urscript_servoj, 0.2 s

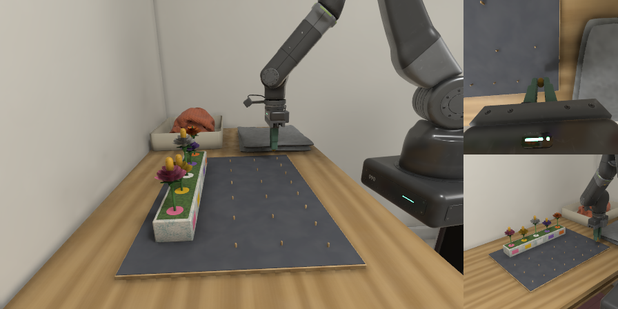R joints 27 38 100 0 41 -19, 414 -252 62, 0 0 -100, -13 -99 0, 13. Torso joints 441. Camera 673 522 309, -14 -94 -33, -99 16 -3
servoj([0.4667, 0.6698, 1.7503, 0.0006, 0.7196, -0.3366])
rq_move(225)
set_torso([0.441])

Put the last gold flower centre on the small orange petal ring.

servoj([0.4259, 0.6570, 1.6423, 0.0014, 0.8421, -0.2973])
rq_move(233)
